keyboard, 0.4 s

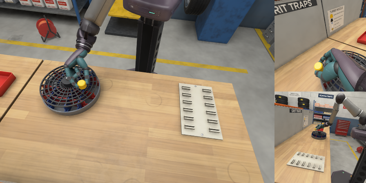R -199 474 369, 36 64 -68, -88 0 -47, 13, tips 16 27 124, 16 65 125, 7 45 62, -10 43 56, -22 42 51. Base. Camera 630, 4 82 58, 100 -5 0

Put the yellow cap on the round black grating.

> a66 f7 w48 x13
